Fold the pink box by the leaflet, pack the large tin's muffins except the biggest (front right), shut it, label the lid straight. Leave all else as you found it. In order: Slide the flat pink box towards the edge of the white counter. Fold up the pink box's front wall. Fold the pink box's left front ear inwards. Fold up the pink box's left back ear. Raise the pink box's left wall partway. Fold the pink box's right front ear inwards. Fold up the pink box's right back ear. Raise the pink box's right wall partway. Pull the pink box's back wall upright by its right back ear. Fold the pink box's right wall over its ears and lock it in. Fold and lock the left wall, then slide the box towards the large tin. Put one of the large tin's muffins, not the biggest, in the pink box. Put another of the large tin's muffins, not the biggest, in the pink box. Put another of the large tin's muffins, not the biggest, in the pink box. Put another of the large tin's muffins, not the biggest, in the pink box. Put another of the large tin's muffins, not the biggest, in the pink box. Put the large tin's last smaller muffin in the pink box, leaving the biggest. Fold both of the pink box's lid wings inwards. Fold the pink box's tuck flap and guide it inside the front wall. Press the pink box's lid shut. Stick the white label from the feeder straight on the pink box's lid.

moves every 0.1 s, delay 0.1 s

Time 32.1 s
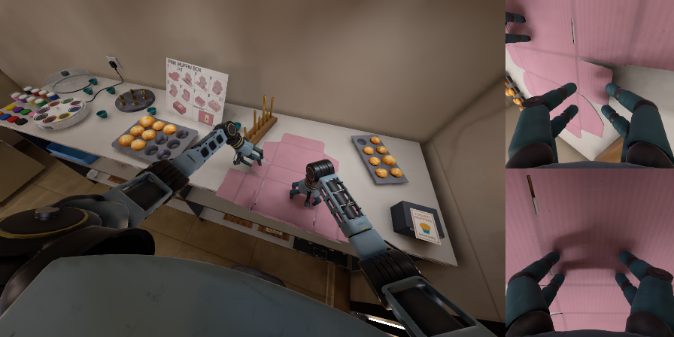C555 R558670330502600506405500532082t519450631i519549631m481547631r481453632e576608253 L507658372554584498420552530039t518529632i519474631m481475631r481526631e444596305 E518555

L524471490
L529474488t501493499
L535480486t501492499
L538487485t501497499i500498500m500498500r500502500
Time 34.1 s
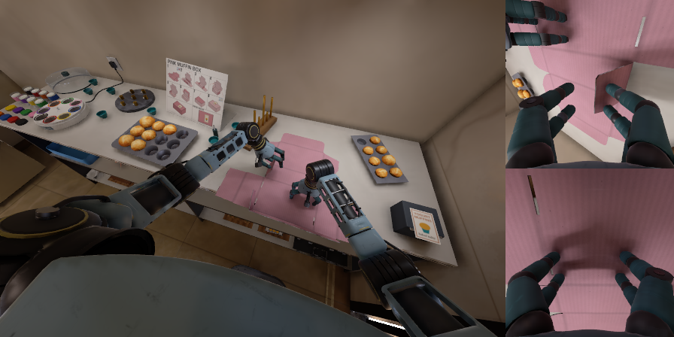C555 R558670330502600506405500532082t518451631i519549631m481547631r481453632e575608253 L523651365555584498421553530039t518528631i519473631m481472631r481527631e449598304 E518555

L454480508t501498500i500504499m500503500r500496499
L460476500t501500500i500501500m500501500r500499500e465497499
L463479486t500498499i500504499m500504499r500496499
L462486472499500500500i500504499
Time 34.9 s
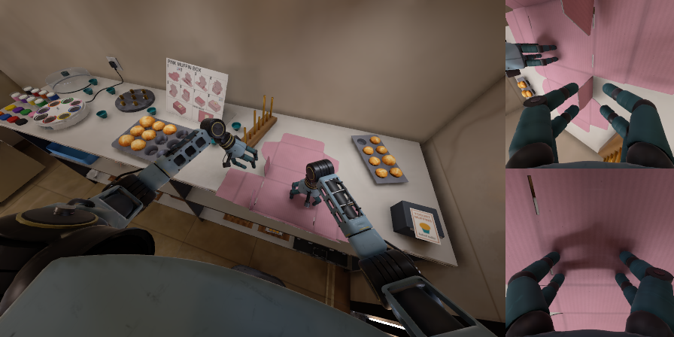C555 R558670330502600506405500532082t518451631i519549631m481547631r481453632e576608253 L497644355555583498421553529033t519525631i519476631m481476631r481524631e424600296 E518555

L458506443i500499500
L458507444498502501500
L457510448
L457514456498502500500
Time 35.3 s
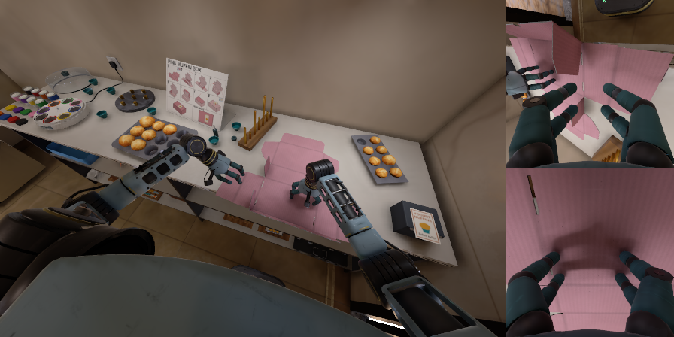C555 R558670330502600506405500532082t518451631i519549631m481547631r481453632e576608253 L483646337554584497420553529035t519526631i519475631m481475631r481525631e406597282 E518555

L456522471
L456531486
L455539500
L456541508
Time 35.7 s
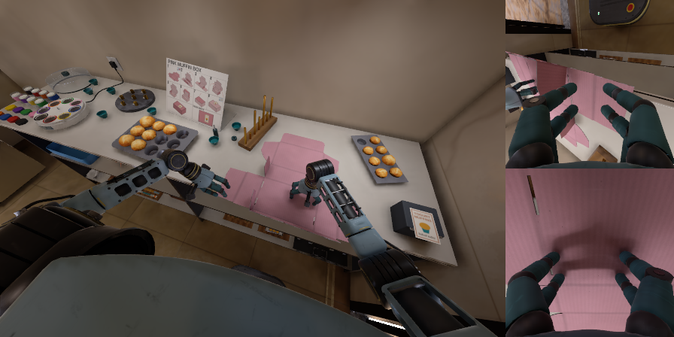C555 R558670331502600506405500532082t518451631i519549631m481547631r481453632e576608253 L469653328555584495421554530035t519526631i519475631m481475631r481525631e394590273 E518555

L468531508
L482517505
hold
L499502500
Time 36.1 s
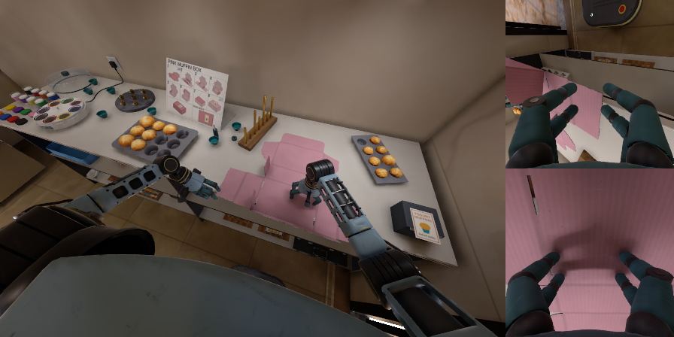C555 R558670330502600506405500532082t518451631i519549631m481547631r481453632e576608253 L459663331555583494421554530035t519526631i519475631m481475631r481525631e394591270 E518555

hold
hold
L502514499
L504527498
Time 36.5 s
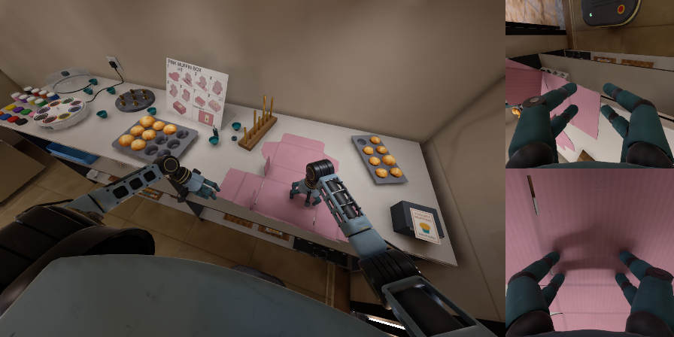C555 R558670330502600506405500532082t518451631i519549631m481547631r481453632e576608253 L458663331554584494421553530035t519526631i519475631m481475631r481525631e394591271 E518555

L512530495
L522524491
L532513488
L539502485
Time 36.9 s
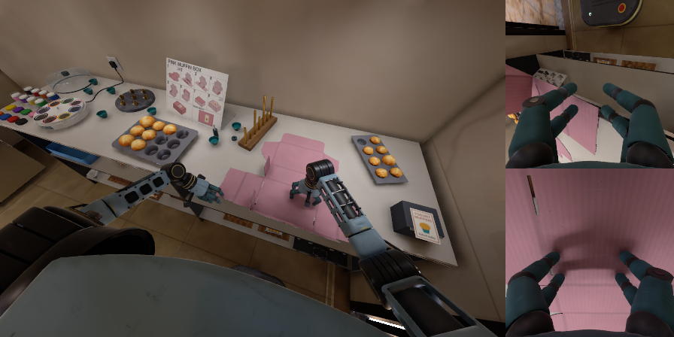C555 R558670330502600506405500532082t518451631i519549631m481547631r481453632e576608253 L463672329555584494421554530035t519526631i519475631m481475631r481525631e398596270 E518555

L536484486501500502500
L528467489501500503500
L523454491501500503500
L522449491501500504500
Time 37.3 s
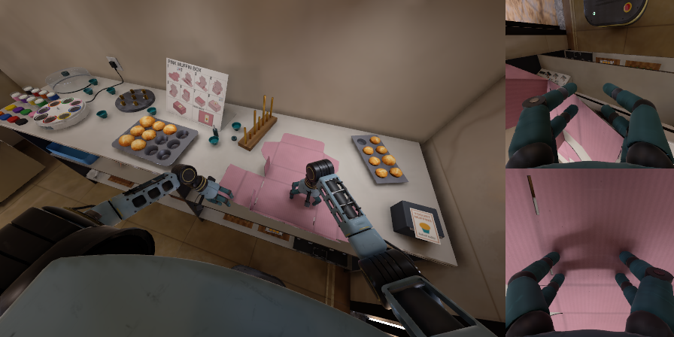C555 R558670330502600506405500532082t518451631i519549631m481547631r481453632e576608253 L473667325552585495420551530035t519526631i519475631m481475631r481526631e400597271 E518555

L526448489502500504500
L531450488502500505500
L538457485502500506500
L544464483502500507500r500498499e524518516
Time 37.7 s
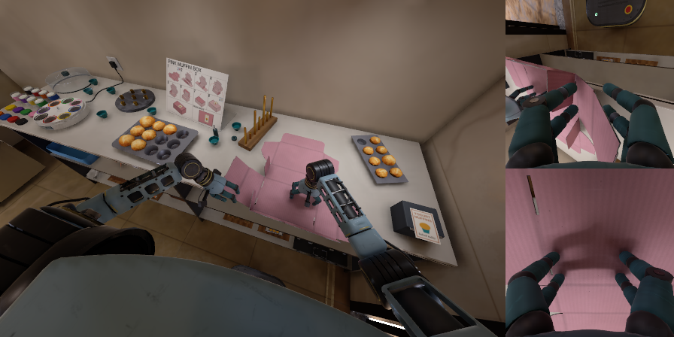C555 R558670330502600506405500532082t518451631i519549631m481547631r481453632e576608253 L482650322548588497417546531035t519526631i519475631m481475631r481527632e398594273 E518555

L547472482503500507500
L548479482503500507500
L547486483503500506500
L540491485502501505500r500498500
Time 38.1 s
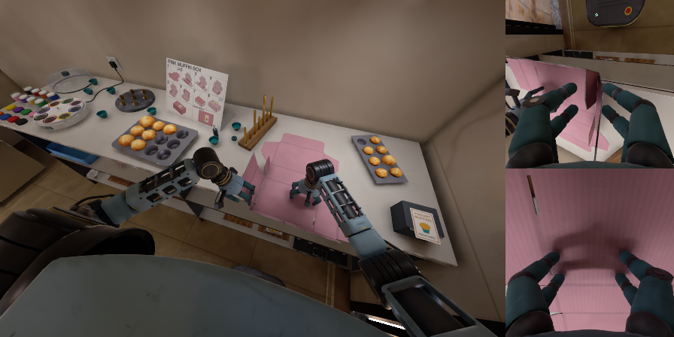C555 R558670330502600506405500532082t518451631i519549631m481547631r481453632e576608253 L496642317540591500413538532035t519526631i519475631m481475631r481526631e406600279 E518555

L510497496500501501500
L476503508498501496500
L451515517497500492500
L441522521497500491500e454471477
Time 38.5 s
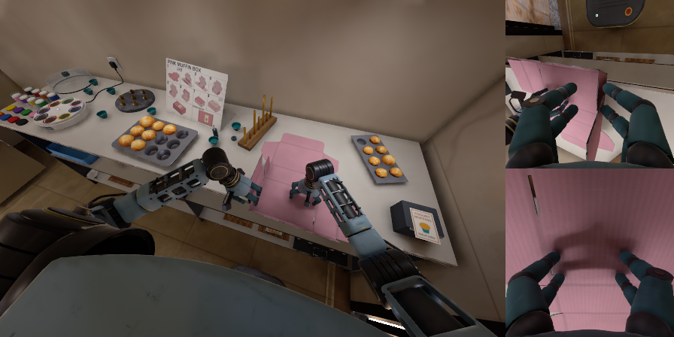C555 R557670330502600506405500532082t519451631i519550631m481547631r481453632e575608253 L495642317541591499414539532035t519526631i519475631m481475631r481525631e407600280 E518555

L439518523497500492500r500501500
L440507523498500494500
L445492524
L453480526501499499500
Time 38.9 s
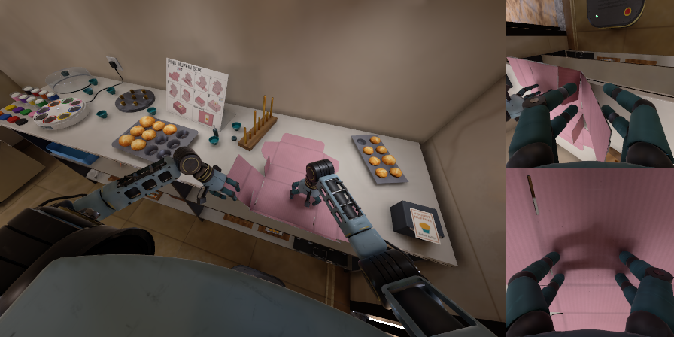C555 R558670330502600506405500532082t518451631i519549631m481547631r481453632e576608253 L478646323548588496417547531035t519526631i519475631m481475631r481525631e397593275 E518555

L477469531502499501500
L501461535503499501500
L521456539503499502500
L529456538503499502500
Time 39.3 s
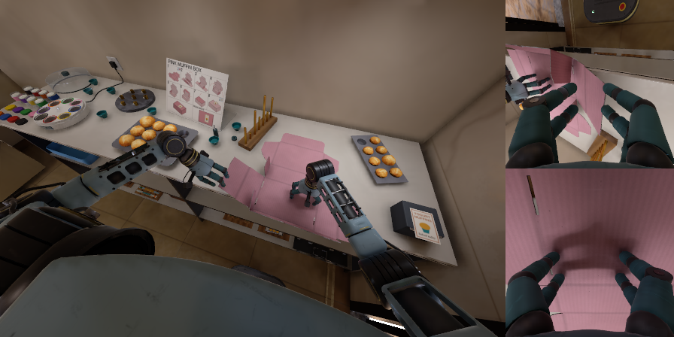C555 R558670330502600506405500532082t518451631i519549631m481547631r481453632e576608253 L472635336548588499417546531035t519526631i519475631m481475631r481525631e395586280 E518555

L524468528
L514482515
hold
hold
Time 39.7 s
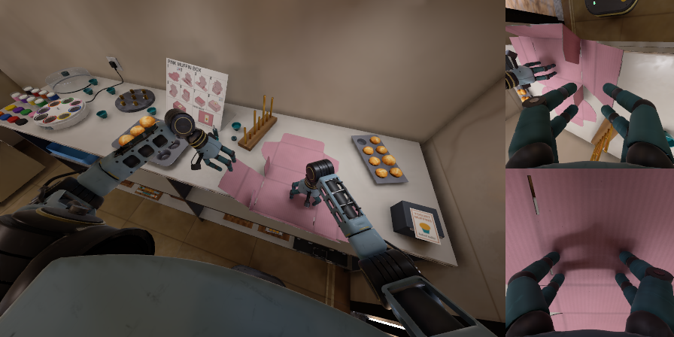C555 R558670330502600506405500532082t519451631i519549631m481547631r481453632e575608253 L478627343547588500416544531035t519526631i519475631m481475631r481525631e400588287 E518555

L501499499
hold
R501495499501501500500 L511499501501500503500t500512500i500488500m500488500r500512500
R500478500501502500500 L530499504501500507500t500523500i500477500m500477500r500523500
R500457500501503500500 L547498506502501511500
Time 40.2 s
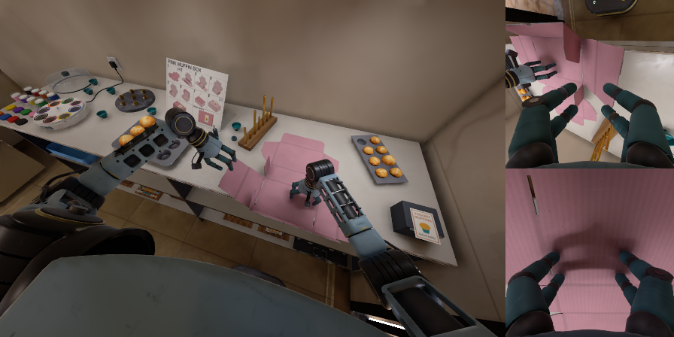C555 R558670330502600506405500533082t518451631i519549631m481547631r481453632e576608253 L478626343546589501416544531039t519528631i519473631m481473631r481527631e401589287 E518555

R501441499i500501500m500501500r500499500 L558498507503501514500
R501439492501501502500t500499500i500501500 L561499505503501515500
R500446481503501505500e510504488 L560502501503501514500
R498461465505501510500e512513468 L557507496503501514500
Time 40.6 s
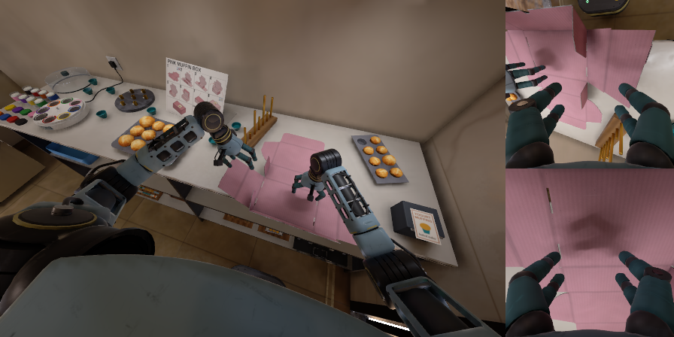C555 R557652329501600508406498535081t518452631i519548631m481548632r481452632e579607251 L496627345532595502410529533080t519548631i519452631m481452631r481548631e422594301 E518555

R498477449508501516500e514520445 L554514490504500513500
R497488437510501519500 L552520485504500512500
R497494431511501521500 L550525480503500511500
R496496429511501522500 L547529477503500511500
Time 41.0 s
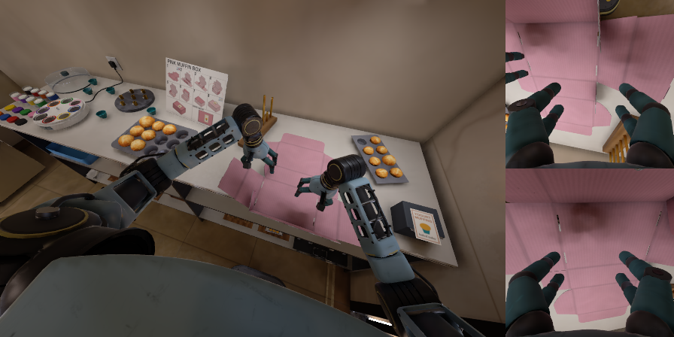C555 R556644317487598516408482535081t518451631i519549631m481548632r481452632e582613237 L512631343519598504407516534080t519548631i519452631m481452631r481548631e436595305 E518555

R495497429511501523500e505499403 L544532477503500510500
R495497429511501522500e499488400 L538537480502500508500
R494497429511501522500e493477399 L528543484502500506500
R496499433511500521500e488468406 L517550489501500504500
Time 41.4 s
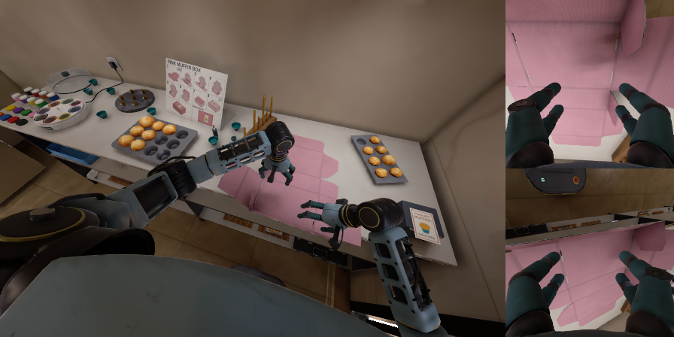C555 R554643295464589528417455532082t518451631i519549631m481548632r481452632e584614206 L526641337507600507406504535080t519548631i519452631m481452631r481548631e451596306 E518555

R498504441510500519500 L508556494
R505515457508501514500 L502555497
R512529478505501509500 L499551499
R519540495 L498542499
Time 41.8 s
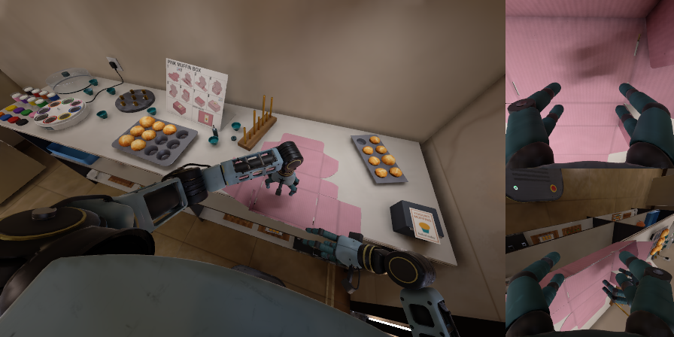C555 R553644276446575538429435526082t518451631i519549631m481548632r481452632e580604179 L531658335502600508406499535080t519548631i519452631m481452631r481548631e459599303 E518555

R523547505 L498533499
R521541507 L498523499
R513526504
R505512501
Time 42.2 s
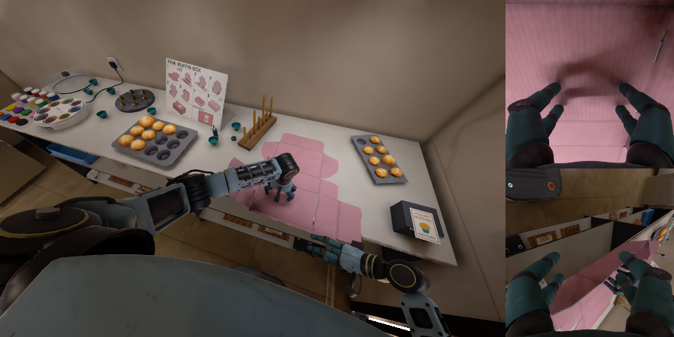C555 R560658276442571540432431525082t518451631i519549631m481548632r481452632e581604179 L531670335503600508406500535080t519548631i519452631m481452631r481548631e461601299 E518555

Li500499500
hold
Li500499500
hold
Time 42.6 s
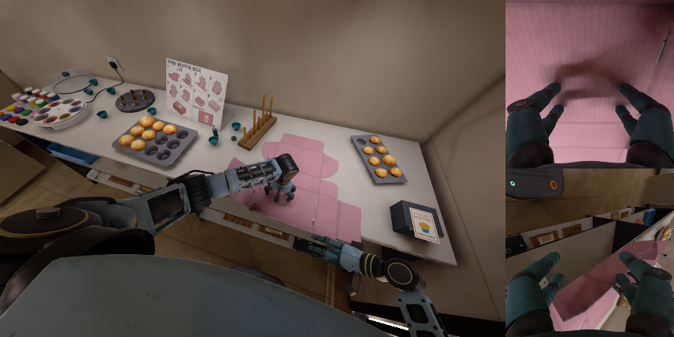C555 R562661277443572540432432525082t518451631i519549631m481548632r481452632e581605181 L531670335503600508406500535081t518549631i519452631m481452631r481548631e461601300 E518555

Li500498500
R498499500
hold
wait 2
R508494512e504506511
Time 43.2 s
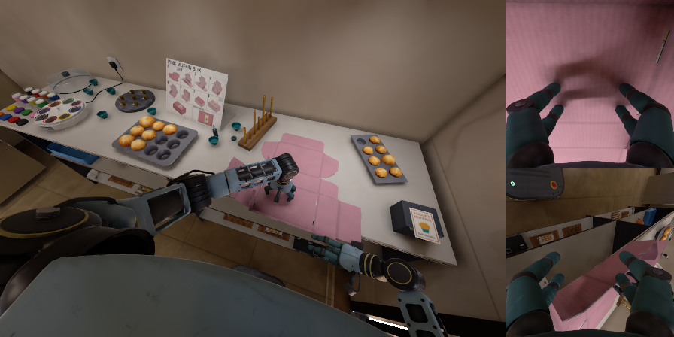C555 R561661277443572540432432525082t518451631i519549631m481548632r481452632e581605181 L531670335503600508406500535081t518549631i519452631m481452631r481548631e461601300 E518555

R517488524e510510523
R520483536
R515481541
R505480544
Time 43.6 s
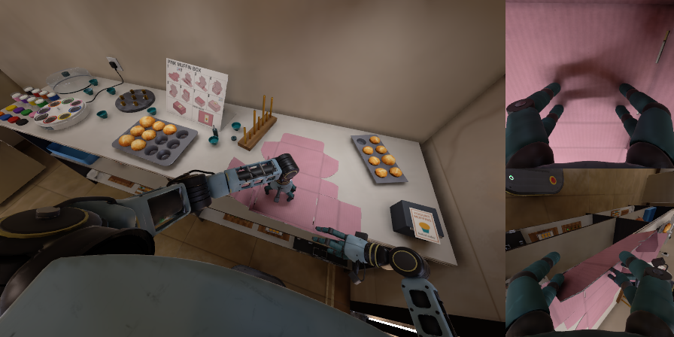C555 R566657285443572540432432525082t518451631i519549631m481548632r481452632e584607187 L531670335503600508406500535081t518549631i519452631m481452631r481548631e461601300 E518555

R494481544 Li500498501
R483484543
R474487540
R471494537 Li500497500
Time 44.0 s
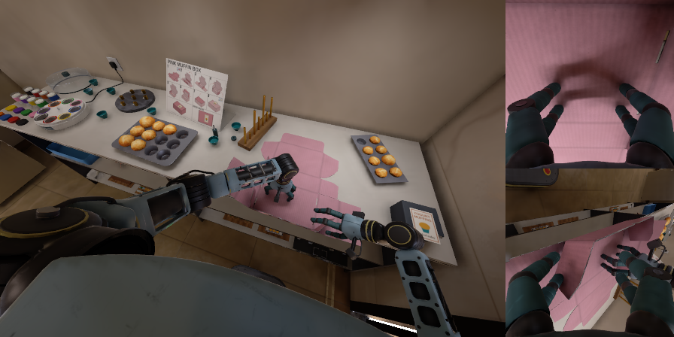C555 R563651300443572539432432526082t518451631i519549631m481548632r481451631e587612203 L531670335503600507406500535081t518549631i519452631m481452631r481548631e461601300 E518555

R470500532r500500499
R467503524e484509524
R462504514t500501500e481508514 Lt501500500
R461506502e481507502
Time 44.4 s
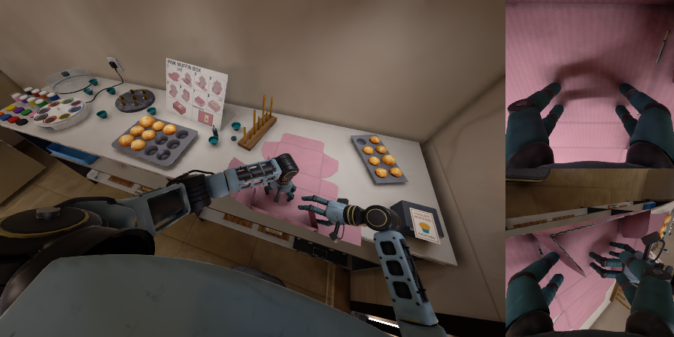C555 R554652309443572539431432525082t518450631i519549631m481548632r481451631e584615210 L531670335503600507406500535081t519549631i519452631m481452631r481548631e461601300 E518555

R465508493e484505494
R476507491t500502500 Li500497500
Rr500500501
Lt500501501
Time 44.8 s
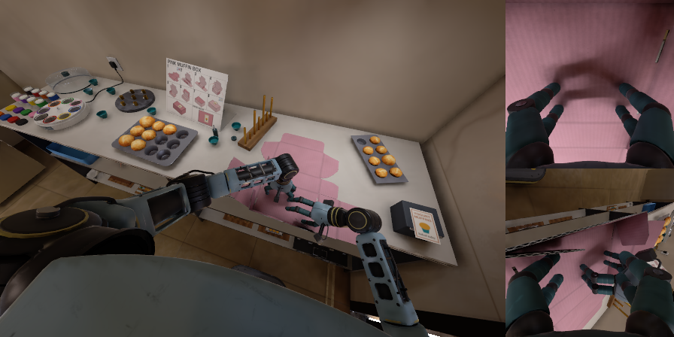C555 R544654307443572540431432525081t518451631i519549631m481548632r481451631e579616209 L531670335503600508406500535081t519548631i519451631m481452631r481548631e461601300 E518555

R501499500
R518494505
R537490510
R553489506t500499501 Lt500501500
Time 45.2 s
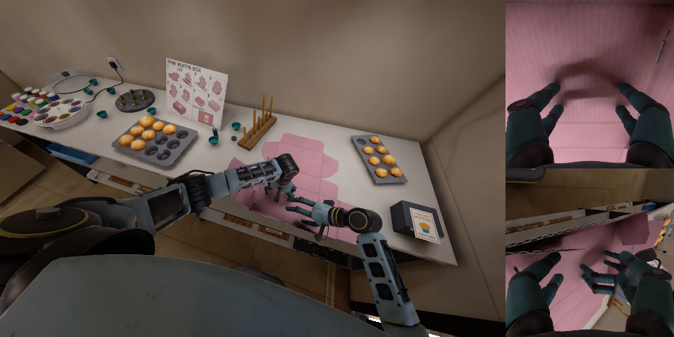C555 R549653309443572540431432525080t518452631i519549631m481548632r481451631e581616210 L531670335503600508406500535081t519548632i519451631m481452631r481548631e461601300 E518555

R560492498t500506500i500495500m500495500r500505500
R554496499499500499500t500512500i500489500m500489500r500511500e520492503
R543499505499500497500i500489500
R533501513499500496500t500512500i500489500m500489500r500511500
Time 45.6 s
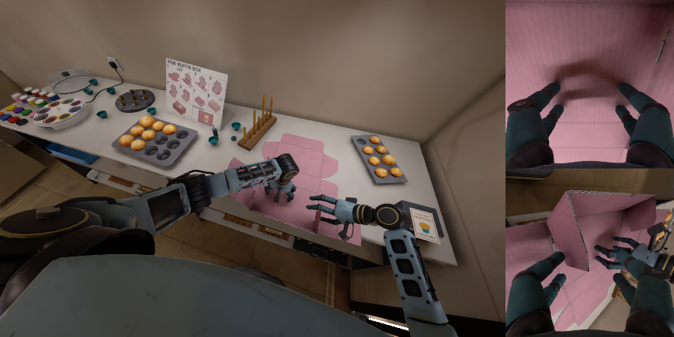C555 R566651309443573539431432526063t518462631i519541631m481540632r481459632e588613212 L531670335503600508406500535081t519549631i519451631m481452631r481548631e461601300 E518555

R529502517499500496500t500512500i500489500m500489500r500511500
R528502518498500496500t500507500i500488500m500488500r500512500
R527503518498500495500t500505500i500495500m500495500r500506500 Lt500501499
R526504519498500495500t500503500i500494500m500494500r500506500
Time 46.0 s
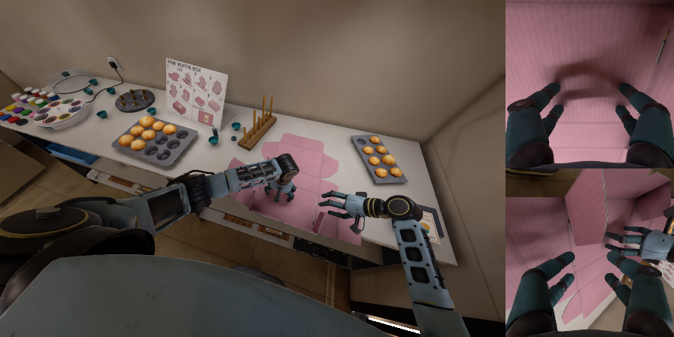C555 R575652314446575538429435526042t518472631i519530632m481529632r481470632e591612217 L531670335503600508406500535081t519549631i519451631m481452631r481548631e461601300 E518555

R524505519499500495500t500503499i500496499m500495499r500504499
R523506520499500496500t500503499i500495499r500505499 Lt500501500
R521507520499500496500t500501500i500498500m500499500r500502500 Li500498499
R520509521499500496500
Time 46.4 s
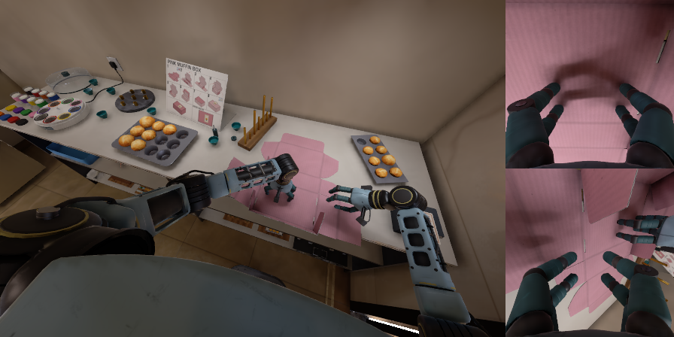C555 R583654320449578536426439527034t518475630i519525631m481525631r481474631e594610225 L531670335503600507406500535082t519549630i519451631m481452631r481548631e461601299 E518555

R519510522499501496500m500501500 L498504499
R518510522499501496500t500499500 Li500498500
R517509522 Lt500500501
R518509522499500496500
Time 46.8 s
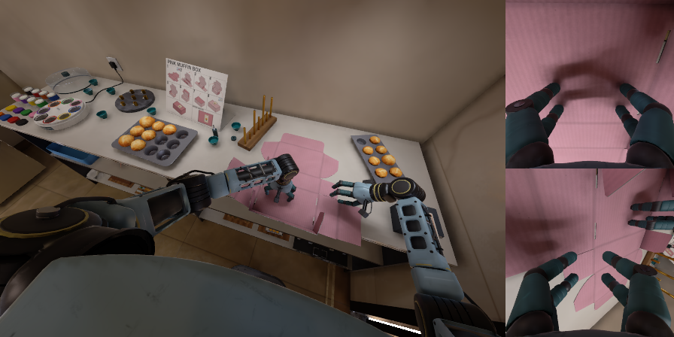C555 R590657328452580536423442528035t518475631i519525631m481525631r481475631e594608233 L531670335503600508406500535082t519549631i519451630m481452631r481548631e461601299 E518555

R518510522499500496500
R518510522499500496500
R518509521 Li500498501
R512506515499500497500
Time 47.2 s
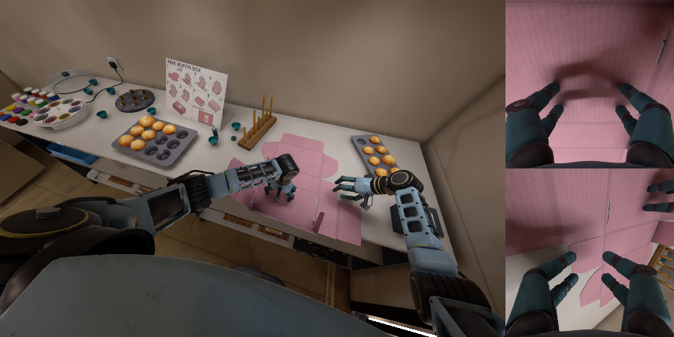C555 R596661335455582535421445529035t518474631i519525631m481526631r481475631e595604243 L531670335502600508406499535082t518549631i519451631m481452631r481548631e461601299 E518555

hold
hold
R500500500
hold
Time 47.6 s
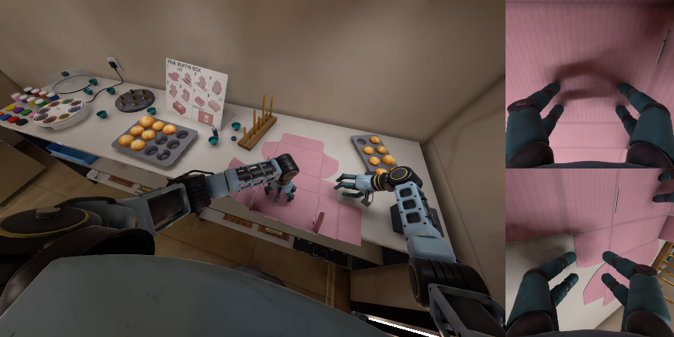C555 R599662338457584534420447529035t518474631i519525631m481526631r481475631e594601249 L531670335503600508406500535082t518549631i519451631m481452631r481548631e461601299 E518555

hold
R498508500
R497516500
R490515503 Li500499500
R484509505
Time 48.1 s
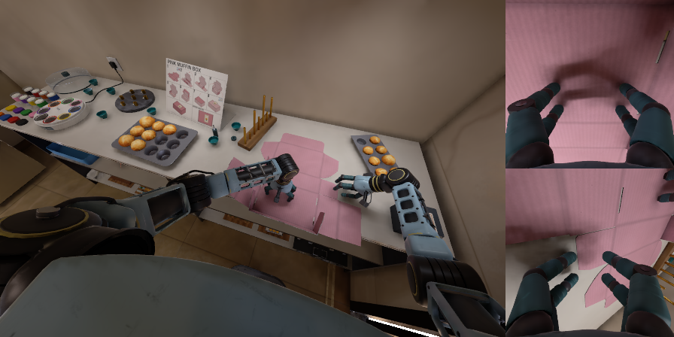C555 R598665338457583534420447529035t518474631i519525631m481526631r481475631e594601250 L531670335503600508406500535082t518549631i519451631m481452631r481548631e461601299 E518555

R486503504
R490500502
R494494501
R495487501
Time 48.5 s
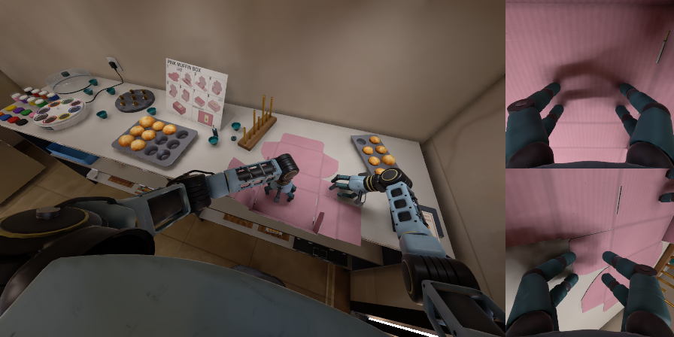C555 R595666339457584534420447529036t518473631i519525631m481526631r481475631e592601251 L531670335503600508406500535082t518549631i519452631m481452631r481548631e461601300 E518555

R493479501t500503500 Li500498500
R491473502 Lt500499500
R486470504t500506500
R481469506
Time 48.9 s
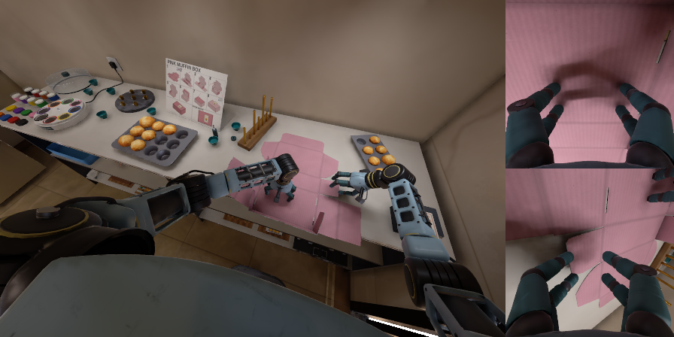C555 R593660340457584534420448529039t518470632i519525631m481526631r481475631e593602250 L531670335503600508406500535082t519549631i519452631m481452631r481548631e460601299 E518555

R475471508t501508499 Lt501498500
R470474510t501509499
R465481512t501509499
R461488513t501505499i500502500m500502500r500498500 Li500497500
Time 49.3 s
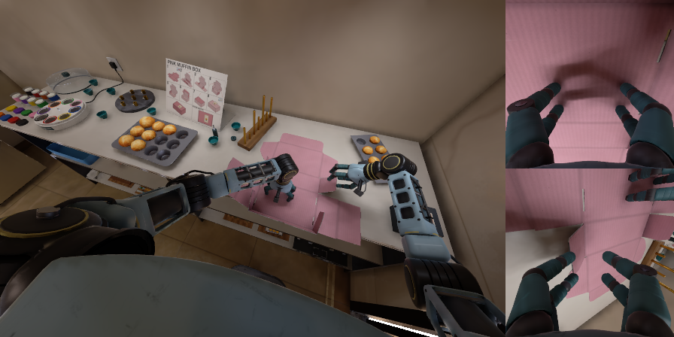C555 R587650343458584533419448529034t519475631i519525631m481526631r481475631e593602249 L531670335503600508406500535082t519550631i519452631m481452631r481548631e460601300 E518555

R462494513 Lt500498500
R464500512t500494501i500504500m500504500r500496500
R466507511501501501500t500490502i500504500 Lt499498501
R467514511t500491501
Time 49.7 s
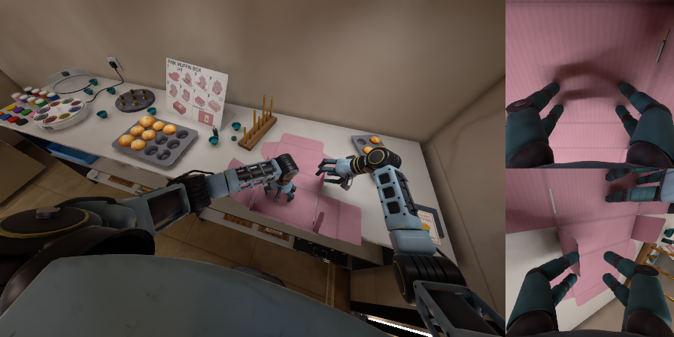C555 R575648346457584533420448529035t519477631i519528631m481528631r481472631e589603252 L531670335503600507406500535082t519549631i519451631m481452631r481548631e461601299 E518555

R469522510t500493500r500498500 Li500499500
R472528509t500495500
R476533508
R480535507
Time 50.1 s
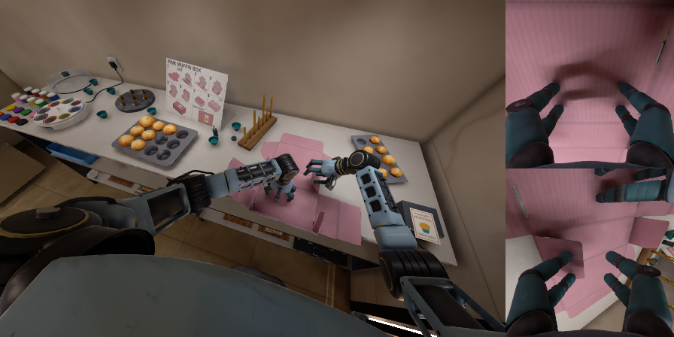C555 R566656350457583534421447529046t519468631i519530631m481530631r481470631e584604255 L531670335502600508406500535082t519549631i519451631m481452631r481548631e461601299 E518555

R487527504
R496512501t500501500
R509488496
R523469491t499501500 Li500500501
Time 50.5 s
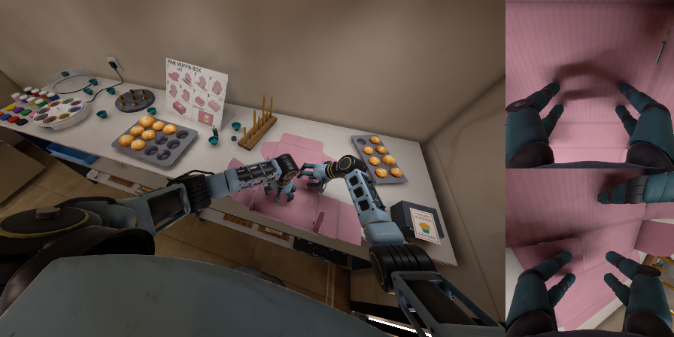C555 R562662351457583534420447529045t519468631i519530631m481530631r481470631e580604257 L531670335502600508406500534082t519548631i519451631m481452631r481548631e461601299 E518555

R538463486
R548467481t500505500i500495500m500496500r500505500
R551477478
R549482477t500505500i500496500
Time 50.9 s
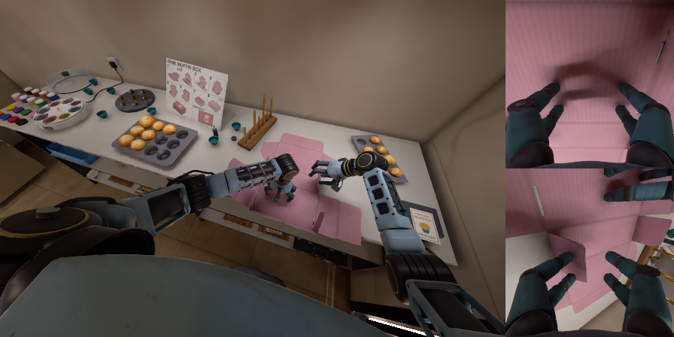C555 R574652347457583535420447529041t518471631i519528631m481528631r481472631e586604253 L531670335503600507406500535082t519549631i519451631m481452631r481548631e461601299 E518555

R540480477i500496499m500496499r500504499 Lt499499500
R530476475t500501500i500499500m500499500r500501500
R520479466499499500500
R512486456i500501500r500499500
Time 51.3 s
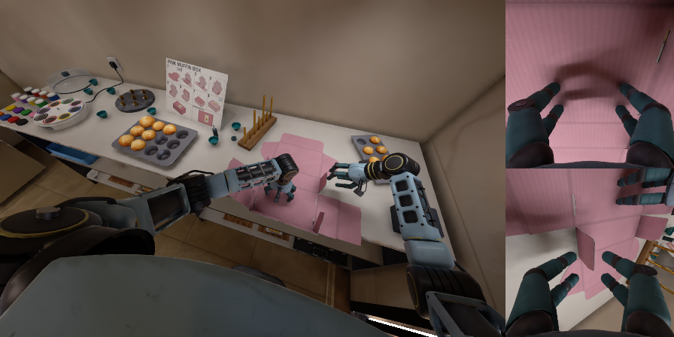C555 R587646339457583535421447529034t518474631i519525631m481525631r481475631e594603246 L531670335503600507406500535082t518549631i519451631m481452631r481548631e461601299 E518555

R505495445e509512450
R501501437499499501500
R498505433 Lt500498501
R497507431498499501500
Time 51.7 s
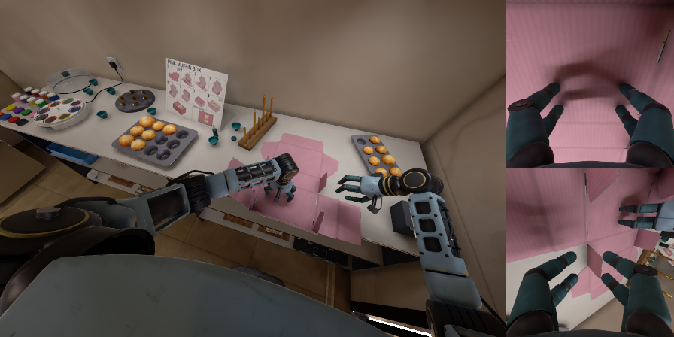C555 R589644322457583534420447529035t519474631i519526631m481526631r481475631e598607231 L531670335503600507406500534082t518549631i519451631m481452631r481548631e461601299 E518555

R496507431
R497507431498498501500 Li500500499
R500510435e495492440
R505514440e492491447
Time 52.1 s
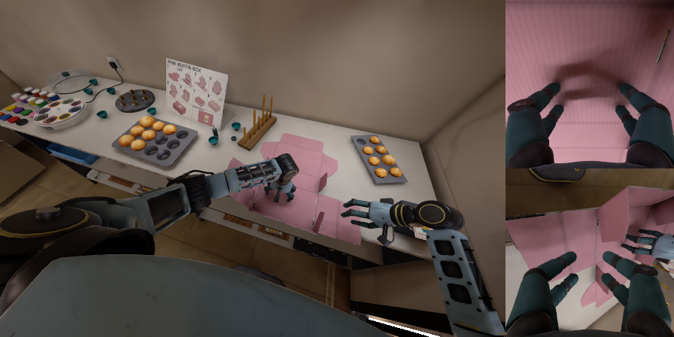C555 R589646300456584533420447529035t519474631i519526631m481526631r481475631e599607209 L531670335503600507406500535082t518549631i519451631m481452631r481548631e461601300 E518555

R515523451
R525531461 Lt500497500
R535539471498500500500 Li500500501
R539541478
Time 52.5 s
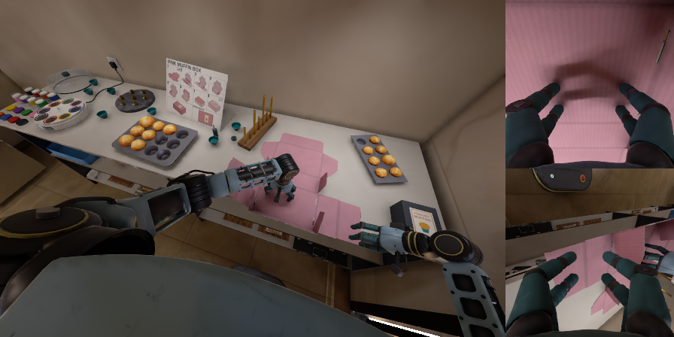C555 R594654284455583532421446529035t519474631i519526631m481526631r481475631e596604194 L531670335502600508406499535082t518549631i519451630m481452631r481548631e461601300 E518555

R529531486
R516517492
R506506497500500499500
hold
